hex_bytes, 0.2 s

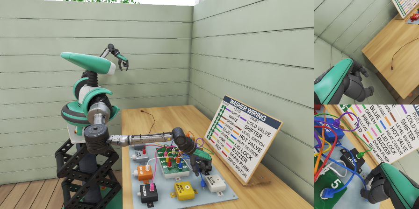R 193 546 673, 7 98 -17, 92 -1 38, 7, tips 15 31 124, 15 63 126, 7 44 74, -10 40 66, -21 39 59. L -298 214 1646, 0 100 -1, -100 0 2, 16, tips 15 -25 124, 16 -68 125, 7 -43 74, -10 -40 65, -21 -39 60. Base. Camera 594, 0 32 95, 100 0 0

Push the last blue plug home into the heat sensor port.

800800800800800800FE680080D80080E7D1802800800800800800800800800800800800800800800800D6C800800800800800800800800800800800800800800800800800800
